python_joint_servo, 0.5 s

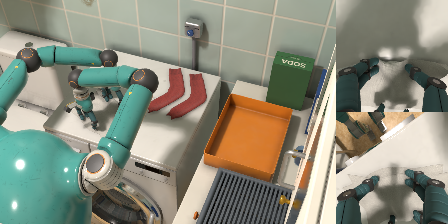R joints 134 37 -95 105 105 -72 32, 413 37 874, 2 -2 -100, 49 87 -1, 58, tips 0 -38 145, 12 37 147, -12 37 147. L joints 124 34 -90 74 -75 82 -48, 555 -6 868, -2 1 -100, -38 -92 -1, 56, tips 0 37 145, 12 -36 147, -12 -36 146. Torso joints 383. Base. Camera -565 -744 2181, 63 28 -72, 37 -93 -3
right.servo_j([2.338, 0.639, -1.656, 1.839, 1.841, -1.263, 0.564])
right.gripper.move(0.058)
right.move_thumb(0.000, -0.038, 0.145)
right.move_index(0.012, 0.037, 0.147)
right.move_middle(-0.012, 0.037, 0.147)
left.servo_j([2.169, 0.597, -1.570, 1.287, -1.315, 1.431, -0.841])
left.gripper.move(0.056)
left.move_thumb(0.000, 0.037, 0.145)
left.move_index(0.012, -0.036, 0.147)
left.move_middle(-0.012, -0.036, 0.146)
torso.move(0.383)
base.move(0.000, 0.000, 0.000)

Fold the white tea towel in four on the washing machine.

right.servo_j([2.328, 0.638, -1.668, 1.866, 1.817, -1.244, 0.615])
right.gripper.move(0.057)
right.move_thumb(0.000, -0.038, 0.146)
right.move_index(0.012, 0.037, 0.146)
right.move_middle(-0.012, 0.037, 0.146)
left.servo_j([2.162, 0.598, -1.570, 1.285, -1.314, 1.426, -0.846])
left.gripper.move(0.057)
left.move_thumb(0.000, 0.038, 0.145)
left.move_index(0.012, -0.037, 0.147)
